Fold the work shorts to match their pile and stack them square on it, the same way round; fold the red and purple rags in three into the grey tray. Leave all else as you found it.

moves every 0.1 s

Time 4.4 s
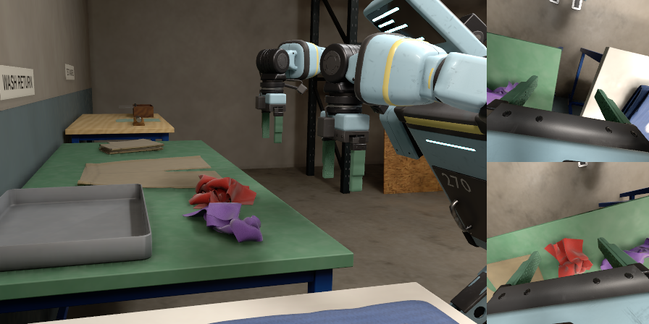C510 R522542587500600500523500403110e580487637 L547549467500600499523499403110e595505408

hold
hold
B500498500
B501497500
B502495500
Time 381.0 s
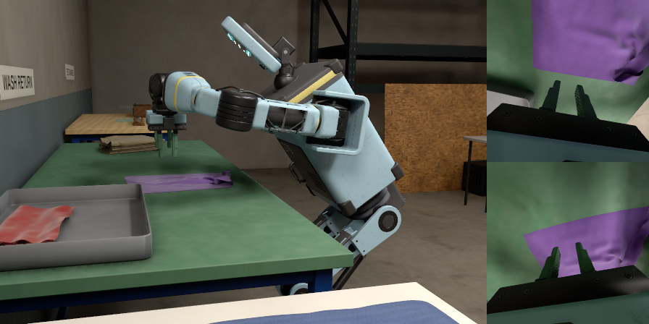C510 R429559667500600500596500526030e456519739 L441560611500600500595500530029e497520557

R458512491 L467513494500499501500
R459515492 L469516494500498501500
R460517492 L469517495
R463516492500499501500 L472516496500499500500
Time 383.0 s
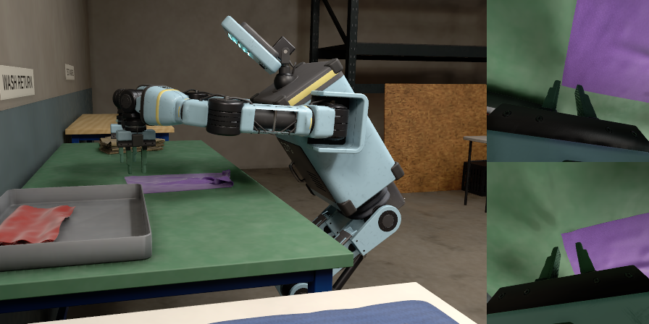C510 R401571661499600500596501528030e455524716 L420572607499600500594501535029e489525572

R499513496 L500513496500497499500
R499514496500501499500 L500514496500497499500
R500514497 L500515497500497500500
R500514498500501500500 L500514498500498500500
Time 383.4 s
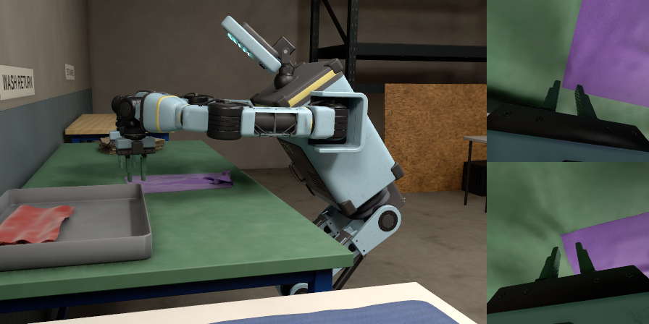C510 R400577660501600500596500527030e455527714 L420578605500600500592500539029e489528571

R500514499 L500513499
R500513500 L500513499
R500511500 L500513500
R500510500 L500510500
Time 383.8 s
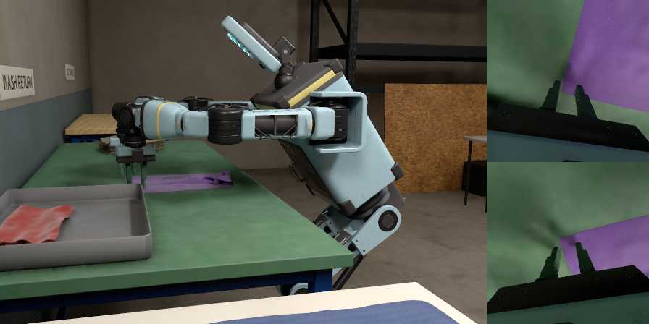C510 R400582660500600500596500526030e455530714 L420583605500600500592500539029e489531570

L500505500
hold
L500500500
R500500501
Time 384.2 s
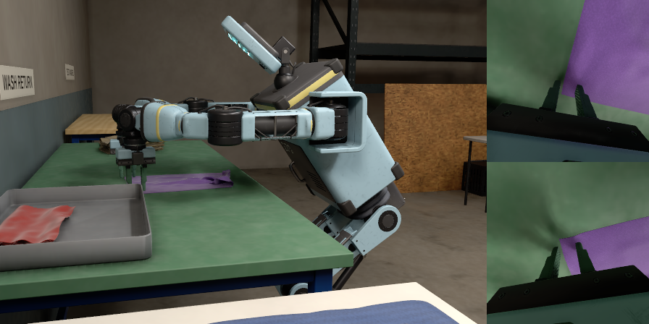C510 R400584660500600500596500526030e455531714 L420585605500600500592500539029e489531570

hold
hold
R500501500 L500501500
R500503500 L500503500
R500503500 L500504500
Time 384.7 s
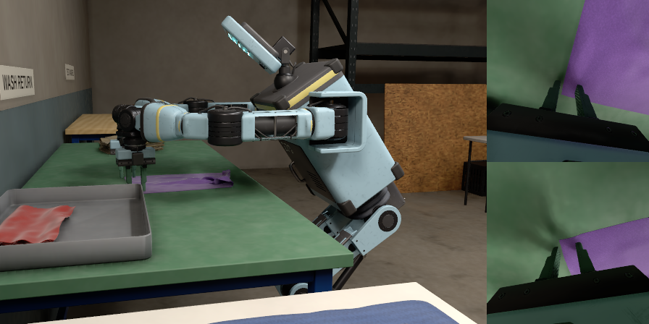C510 R400584660500600500596500526030e455532714 L420585605500600500592500539029e489532571

R500503500 L500503500
R500504500 L500503500
hold
L500504500
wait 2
R500504500500500500494 L500503500500499500495
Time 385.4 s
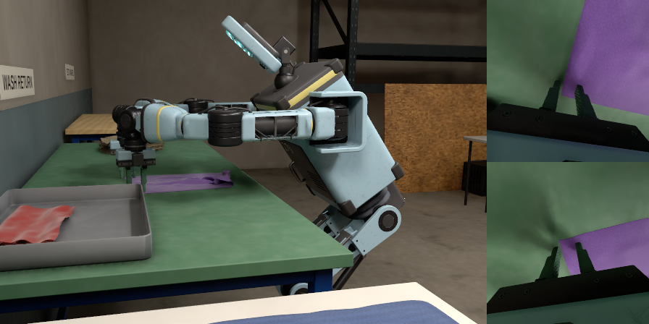C510 R400584660500600500596500526030e455532714 L420586605500600500592500539029e489532571

R501504500 L501503501
R502503500500500500492 L502503501500500500491
R503503501 L503503501
R503504501500500500494 L503504501500500500492
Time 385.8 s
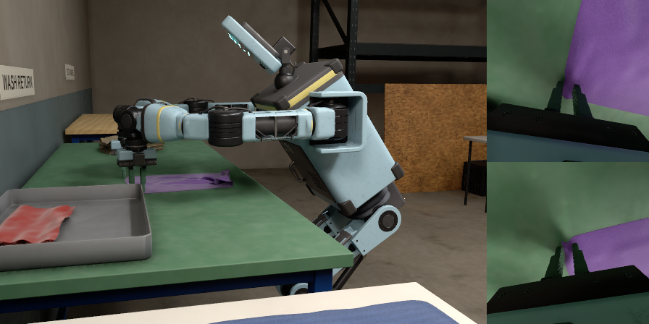C510 R401584660500600500596500526018e455532715 L421586606500600500592500540019e489532570

R503504501 L503504501
R503504501500500500496 L503503501500500500496
R503504501 L503503501
R503504501500500500495 L503504500
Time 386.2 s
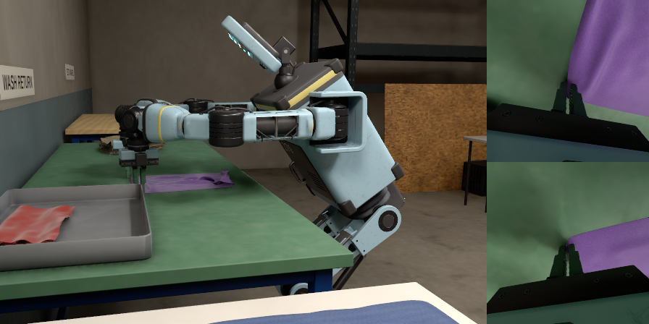C510 R402584660500600500596500526006e454532717 L422586606500600500592500540007e490532569

R503504501 L503504501
R503504502 L503504501
hold
R501504501 L501503500500500499495
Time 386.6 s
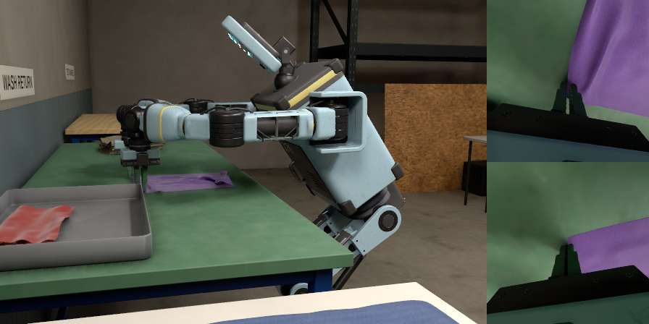C510 R403584661499600499596501526002e454532719 L423586607500600500592500540007e490532568

hold
hold
L500504499
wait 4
R501495501501499500500 L501494499499501501500
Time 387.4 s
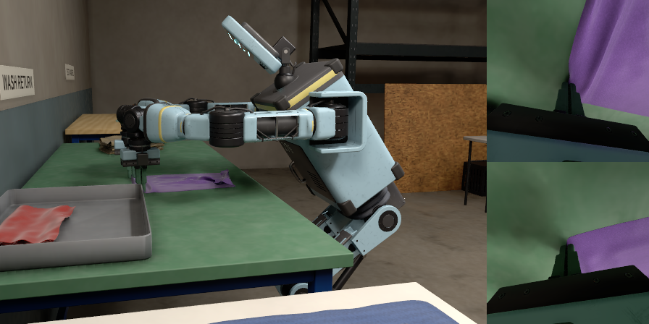C510 R403584661500600499596501526002e454532719 L423586607500600501592500539002e490532568

R502485501500498500500 L502484499499503501500
R502474502500497501500 L502473499499503502500
R503468502500497501500 L502467499499503502500
R503466502500497501500 L502465499499503501500
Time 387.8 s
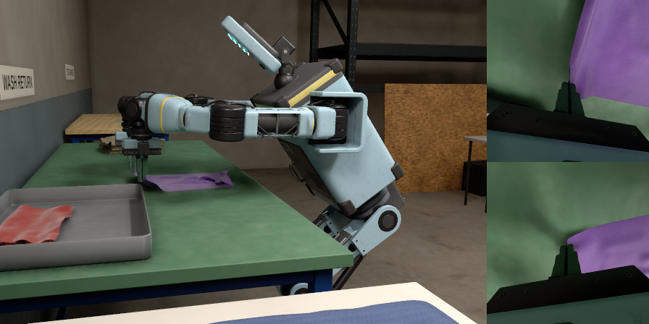C510 R404577661499600500595501530002e454528720 L424578607498600499593502536002e491527567

R503466501500497502500 L502465498499503501500
R503466501499499504500 L502466498498502504500
R504466501498501506500e501481512 L503466498497502506500
R505465501498502508500e502480514 L503464498497502508500
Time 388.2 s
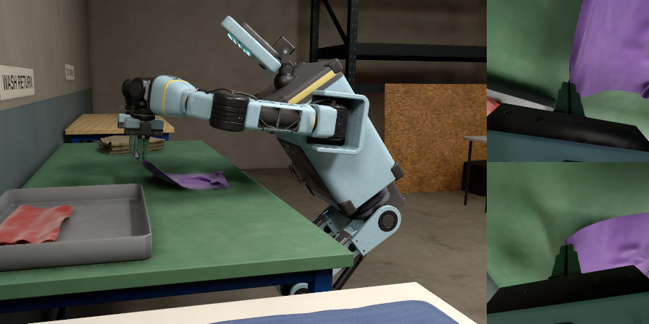C510 R406560661493600498595507532002e455521724 L425561606492600497594508532002e492520565

R506464501498502508500e502482513 L503464497497501508500
R506462500498502508500e504480511 L503463496497501508500
R506463499498501508500 L503464496497501508500
R505462499497501508500 L502462496497501508500
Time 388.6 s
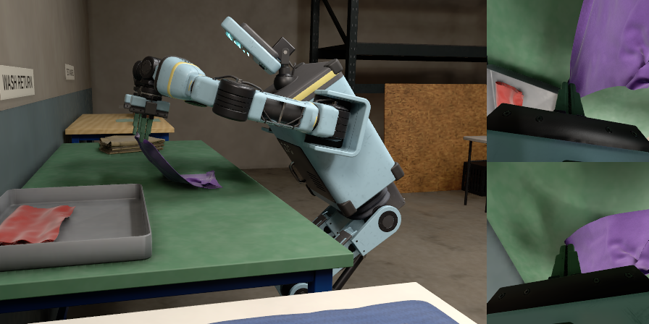C510 R409547661483598495594518529002e456512728 L426548606481598494594519529002e495512562

R504461498497502508500 L502462496496501508500
R502462498498502509500 L502462496496501509500
R501462497498502510500 L501462495497501510500
R500462496497502512500 L500462494497501511500
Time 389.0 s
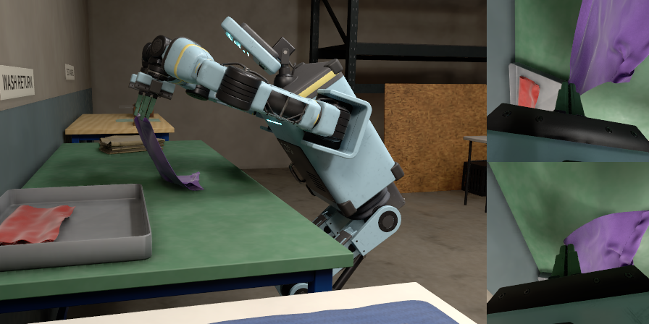C510 R410529660468594491591533526002e458505729 L427529604467594491590534526002e498505561

R500461496497501513500e507480504 L499461493496501512500
R500460496497501513500e508479503 L498461493496501513500
R499460495496501513500 L498460492496501513500
R498462494496501513500 L497461491496501513500
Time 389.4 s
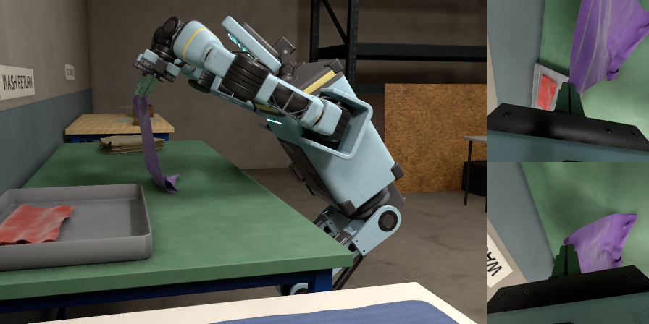C510 R411512657451586487583550523002e461497730 L426513602450586487583551522002e503498559

R498461494497502513500 L496461492496500513500
R498462494497502513500 L496463492496500513500
R498463494497501513500 L496464491496500512500
R496462494497501512500e509483496 L495463491497500511500
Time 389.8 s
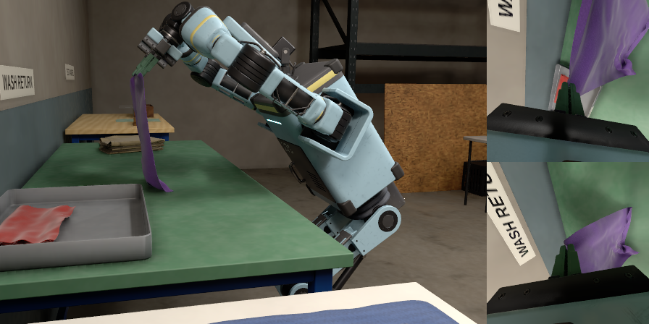C510 R410496655436575484573566519002e464491729 L424497599436575483572567518002e506492558

R494462493497501510500e510482492 L493462491497500511500
R493461492498500510500 L492461490497500510500
R491462492498500510500 L492462490497500510500
R490464492497500510500 L492464490497499510500
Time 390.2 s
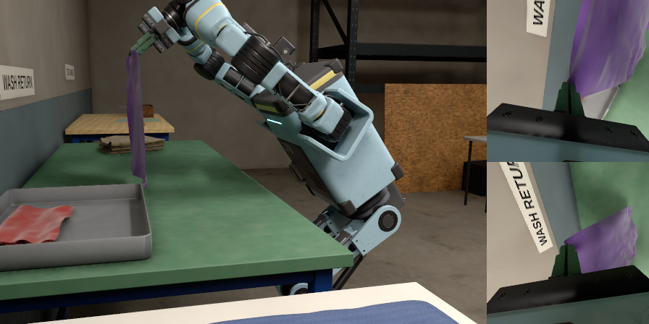C510 R408482652427566482564575517002e468484724 L422483595427565482563576516002e509487560

R490468493497501510500e504497489 L492468491497499511500
R492474495498501511500e500500491 L493474492497499510500e500500501
R493481496498500510500e498503495 L494480494498500509500e499503499
R495489498e499503498 L496490496499500506500
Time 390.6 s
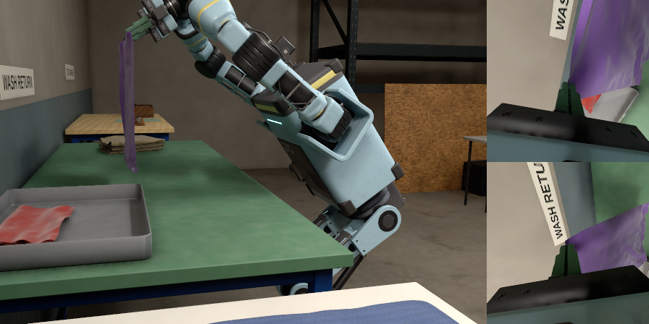C510 R404468648418553479551585513002e468483720 L419469592417552479551585513002e509486561

R498496500499501503500 L498496497499499503500
R499499501500501501500
L500500499
hold
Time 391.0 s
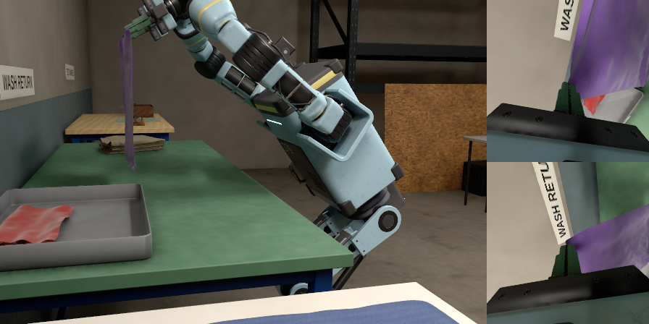C510 R404467648417551479549586512002e468484720 L418468592416550479548587512002e509486560

R499501501
hold
hold
hold
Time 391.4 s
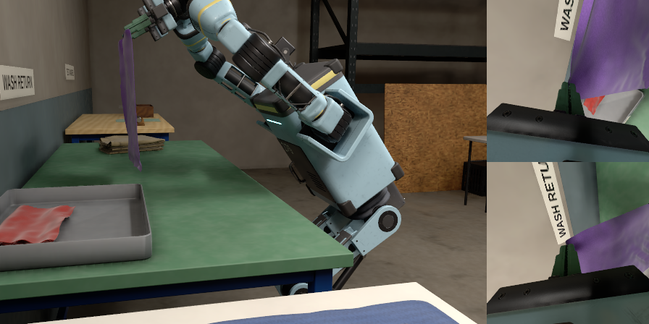C510 R404467648417551479549586512002e468484720 L418468592416550479548587512002e509486560

hold
hold
hold
hold
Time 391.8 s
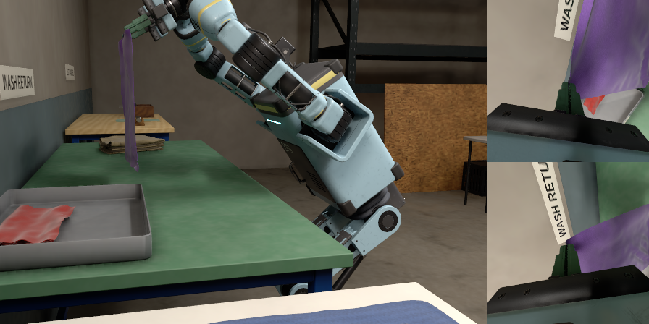C510 R404467648417551479549586512002e468484720 L418468592416550479548587512002e509486560

hold
hold
hold
hold
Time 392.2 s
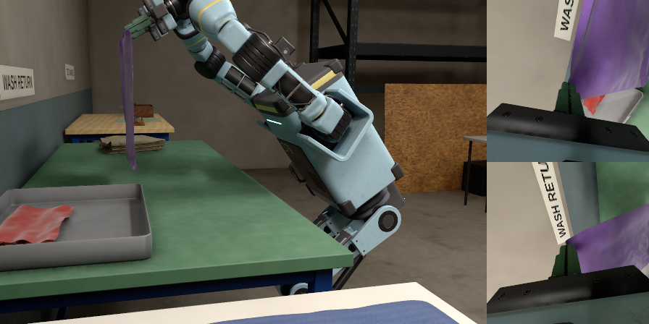C510 R404467648417551479549586512002e468484720 L418468592416550479548587512002e509486560

hold
hold
hold
hold
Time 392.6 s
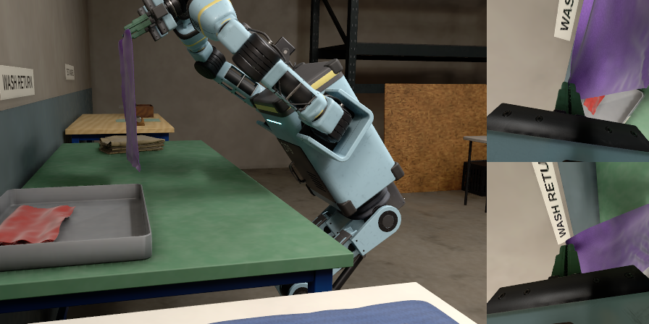C510 R404467648417551479549586512002e468484720 L418468592416550479548587512002e509486560

hold
B500501500
B501504500
B501508500
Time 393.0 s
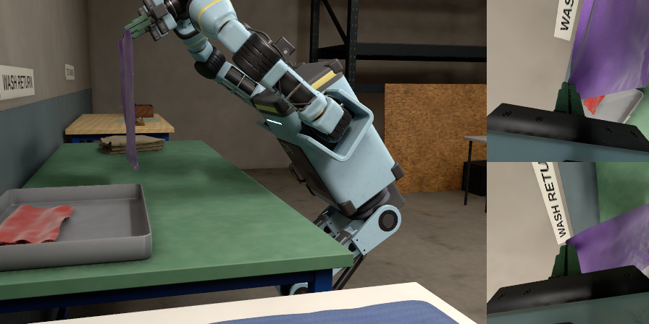C510 R404467648417551479549586512002e468484719 L418468592416550478548587512002e509486560

B502512500
B503515500
B503518500
B503521500
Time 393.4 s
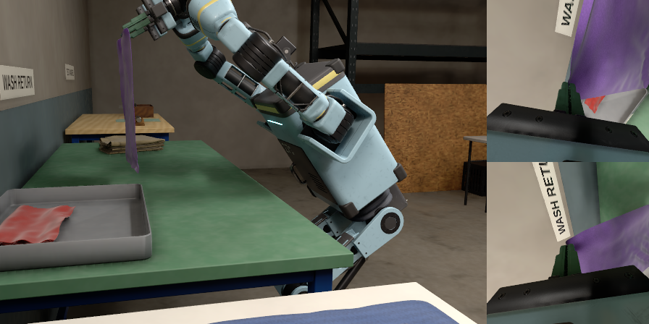C510 R404467642417551479549586512002e469484713 L419468586416550479548587512002e510486554

B504525500
B505527500
B505529500
B505531500
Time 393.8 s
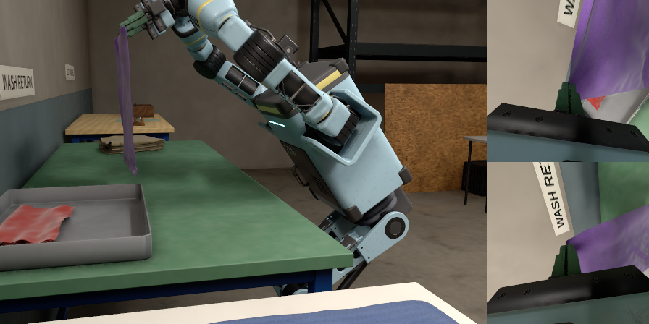C510 R405467630417551479549586513002e469484702 L419468574416550479548587512002e510486542

B505534500
B506536500
B506537500
B506538500
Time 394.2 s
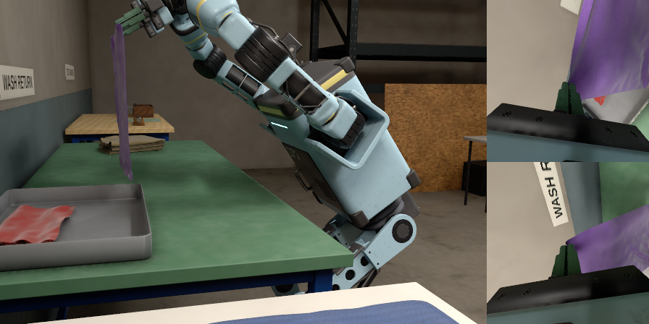C510 R406467614417551479549586513002e470484686 L420468558416550479548587512002e511486527

B506539500
B507540500
B507540500
B507539500
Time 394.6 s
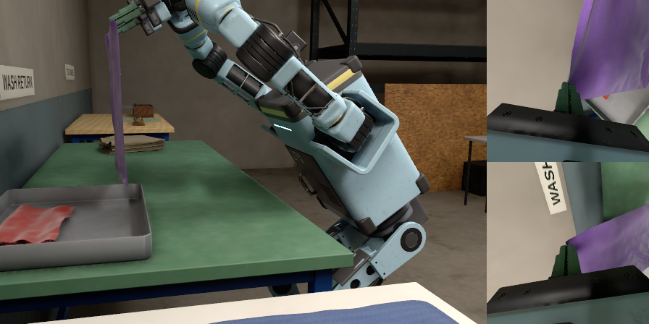C510 R407467597417551479549586513002e472484669 L421468541416550479548587512002e512486510

B506539500
B506538501
B506537501
B506536500
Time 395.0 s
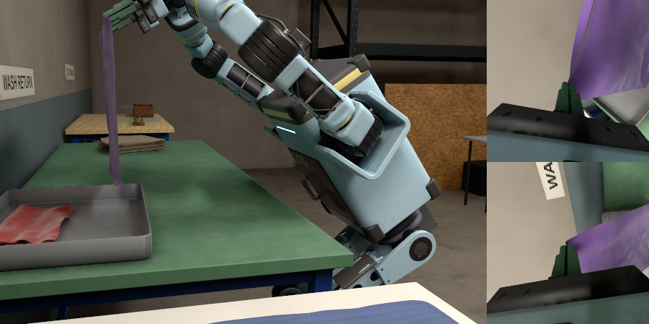C510 R409467580417551479549586513002e473484652 L423468524416550478548587512002e514486493

B506535499
B506533500
B505530500
B504528500
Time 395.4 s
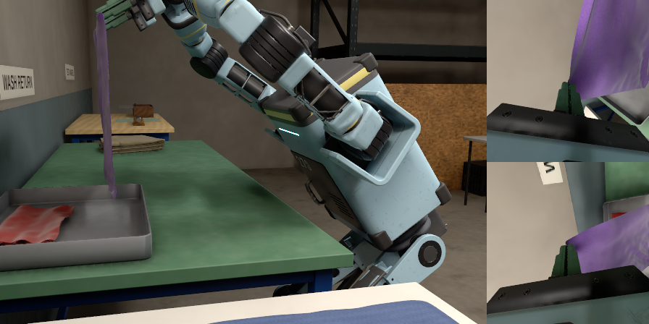C510 R409467566417551479549586513002e473484638 L423468510416550479548587512002e514486478

B504525500
B504522500
B503519500
B503517500
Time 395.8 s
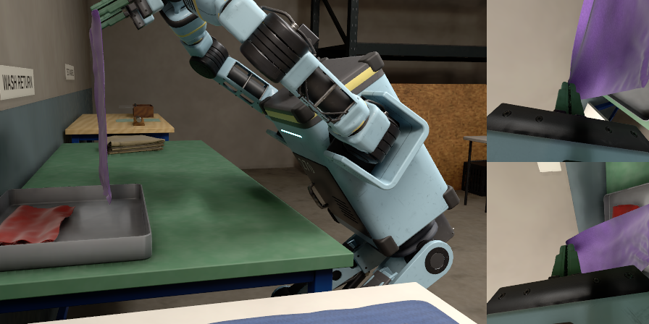C510 R410467556417551479549586513002e474484628 L424468500416550479548587512002e515486469

B502513500
B502510500
B501506500
hold
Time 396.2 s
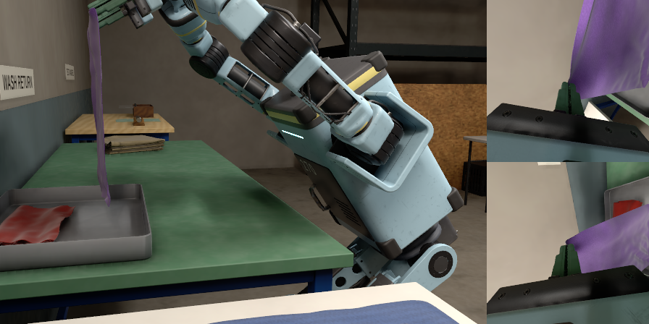C510 R410467551417551479549586513002e474484623 L424468495416550479548587512002e515486464

hold
hold
hold
hold
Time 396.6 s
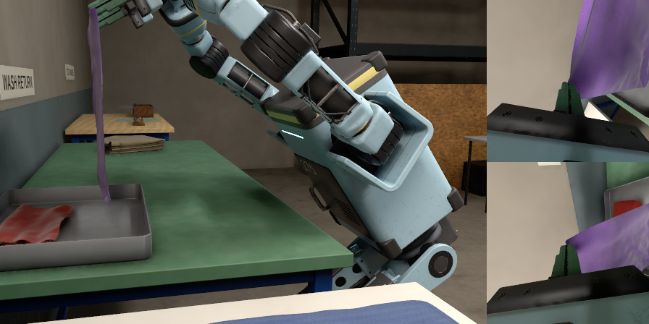C510 R410467552417551479549586512002e474484623 L424468496416550478548587512002e515486464

R500500500500500500500 L500500500500500500500
R499500500 L499500500
R495501499500500501500 L495501499500500501500
R489503498500500502500 L489503497499500502500
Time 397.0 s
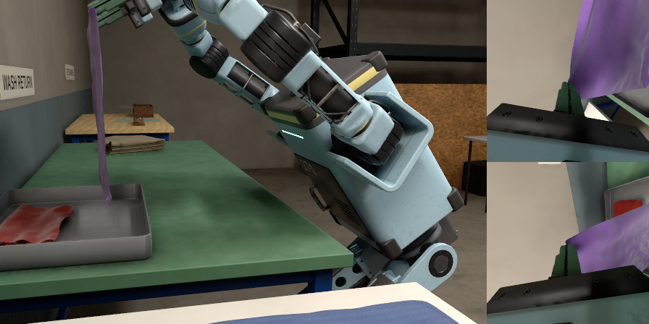C510 R410467551416551478549586513002e474484623 L424468496416549479548587512002e515486464

R484504496499500503500 L484504496499500503500
R482505495499500504500 L481505496
R481505495499501504500 L481505495500500503500
R481505495499500503500 L480505495499499503500
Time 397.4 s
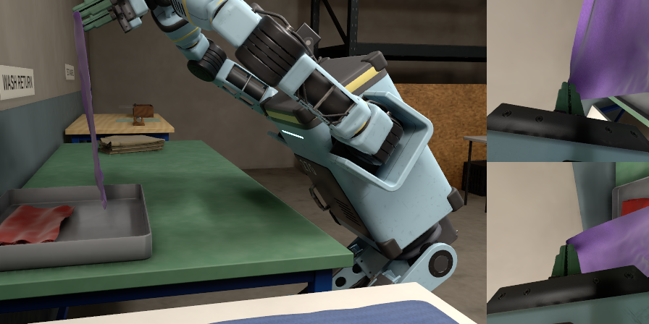C510 R403469550414547478545588512002e473487621 L417470494414547479546588511002e513489465

R481506495500500503500 L480506495499500503500
R480506496499500503500 L480506496499500503500
R482506496499500504500 L482506496500500503500
R484507496 L484507497500500503500
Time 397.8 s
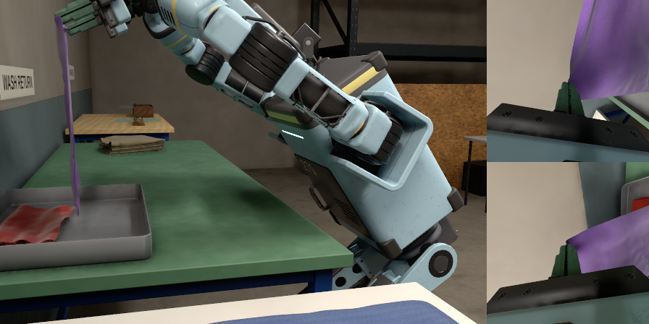C510 R394472547412542478541591510002e472490618 L408473492412543478541590511002e510491467

R486507496500500503500 L486507497499500503500
R487506496 L486507497
R487507497499500501500 L486507496
R486508497 L487508497500500501500
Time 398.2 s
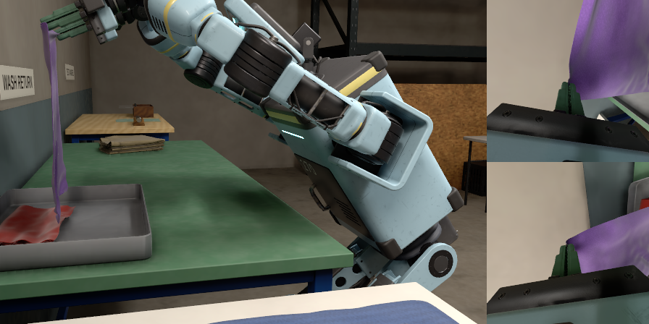C510 R388475546411540478539592510002e471492615 L402476491411540478539591510002e507493469

R487509497500500501500 L488509497
R488509497500500502500 L488509497500500501500
R490509498 L489509497
R491510498 L491509498499500501500
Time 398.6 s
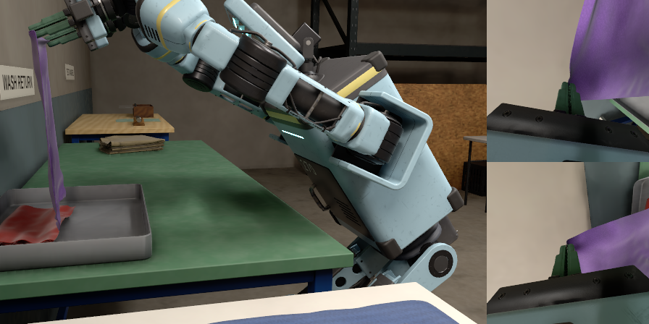C510 R383479545411539477538592510002e470495613 L397480489411539478538592510002e505496470

R494509498500500501500 L494509498499500502500
R496510499 L496510499
R500510500500500499500 L500510499501500499500
R504510501500500497500e499499505 L504510501501500497500
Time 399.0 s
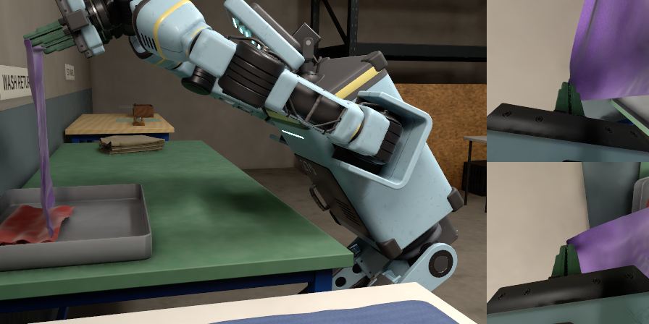C510 R381483544411539477537592510002e469497613 L395484489410539478537592510002e505498469

R508510502501500496500 L508510502501500496500
R511510503501500496500 L511510503501500495500
R513511504501500495500 L513510503501500495500
R514510504501500495500 L514510503501500495500
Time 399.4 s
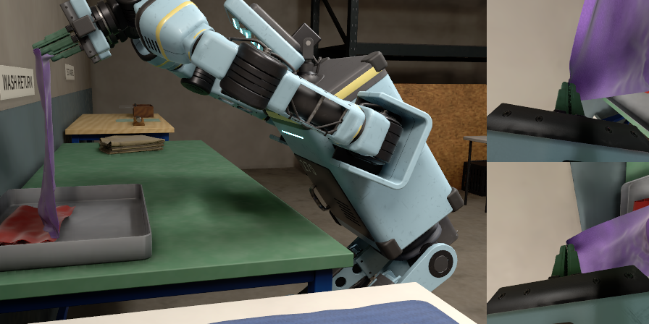C510 R385488545413544478543590511002e468497617 L399488490413544478543590511002e506499467

R514509503502500494500 L515510503501500494500
R515509503502500494500 L516509504502500493500
R517507504502500493500 L517508504502500493500
R518507505502500493500 L518507505502500493500
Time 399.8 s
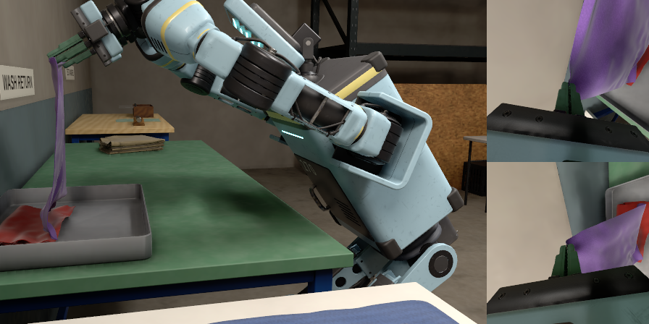C510 R392491547417552479551585513002e467497620 L406492492418553479551585513002e507499464

R520507505502500493500 L519507505502500493500
R521508505501501493500 L520507505502500493500
R520508505502501493500 L521507505501500493500
R519508504502500493500 L520507505501500493500
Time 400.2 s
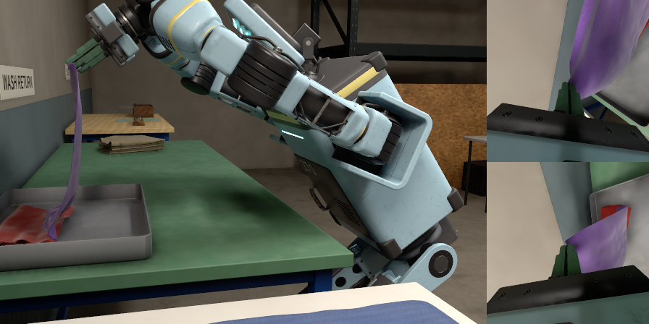C510 R399494549422560481558580514002e467497623 L413495493422560481558580515002e509498461

R518508504502500493500 L519509504502500493500
R518509504502500493500 L517510504502500493500
R516510504501500493500e500498505 L516510503502500493500
R515511504501500493500 L515511503502500493500
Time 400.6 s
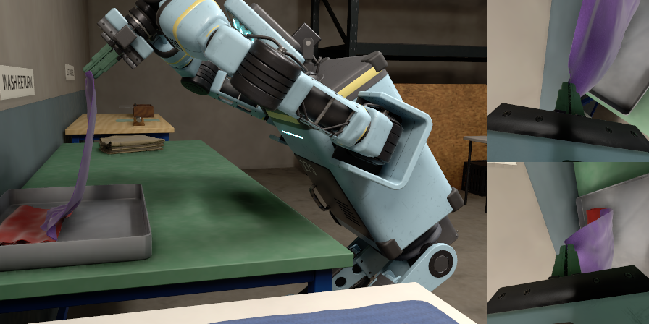C510 R408498551429569482567573517002e467497625 L422499495430569482567573517002e511498459

R514512503502500494500 L514512504501500494500
R513514503502500494500 L513513503501500494500
R512514503502500494500 L512514503502500494500
R512513503501500494500 L512514503502500494500
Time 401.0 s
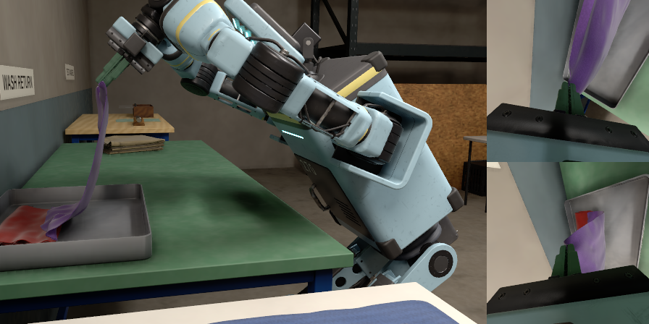C510 R413503552435574484572567518002e467498627 L427504496435574484572567518002e512500458

R512513503501500494500 L512513503501500494500
R512513503501500494500 L511512502501500494500
R511513503502500494500 L511513503501500494500
R511512502502500495500 L512513502501500495500
